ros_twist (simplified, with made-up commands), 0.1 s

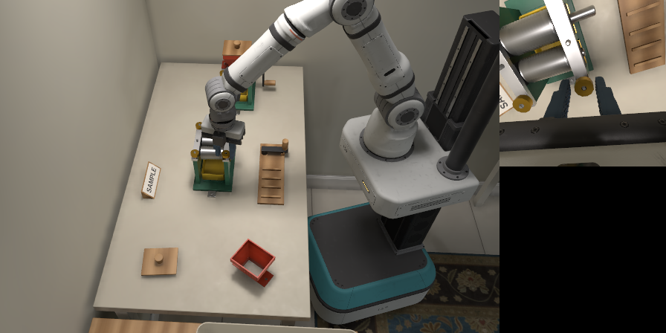R 555 -56 145, -1 0 -100, -85 53 1, 32. Base. Camera 710 800 1142, -16 -61 -77, -96 26 -1

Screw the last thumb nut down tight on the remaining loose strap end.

twist: {linear: {x: 0.000, y: 0.008, z: 0.002}, angular: {x: -0.01, y: -0.06, z: 2.12}}
gripper: {position: 0.032}
cmd_vel: {linear: {x: 0.000, y: 0.000}, angular: {z: 0.00}}
